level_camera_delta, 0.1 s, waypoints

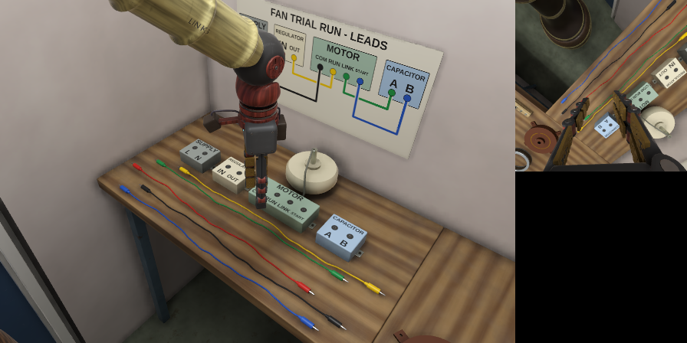R 7 550 572, 1 100 0, -14 0 99, 50. Base. Camera 1597, 1 66 75, 100 -1 0

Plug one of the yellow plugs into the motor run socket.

R610542463500533497480 B500500500
